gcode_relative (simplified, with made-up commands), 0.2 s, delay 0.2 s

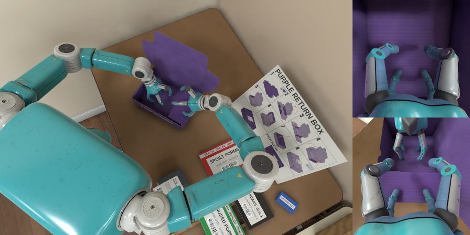R 469 -112 111, -3 70 -71, 73 -47 -50, 89, tips 0 -53 124, 53 0 123, 0 49 123, -49 0 123. L 463 7 27, 1 -40 -92, -69 -66 29, 68, tips 0 42 123, 41 0 123, 0 -40 123, -40 0 123. Base. Camera 122 -297 1018, 28 18 -94, 53 -85 -1

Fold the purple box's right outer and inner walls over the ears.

T1 G91 G1 X0.4 Y-11.7 Z12.0 A0.8 B0.0 C0.1 S64.1
T1 M100 (thumb) 0.0 8.9 0.0
T1 M100 (index) -8.0 0.0 0.0
T1 M100 (middle) 0.0 -9.0 0.0
T1 M100 (ring) 8.1 0.0 -0.9
T2 G91 G1 X0.0 Y0.0 Z0.0 A0.0 B0.0 C0.0 S85.4
T2 M100 (middle) 0.0 -1.0 0.0
T2 M100 (ring) -0.9 0.0 -0.9
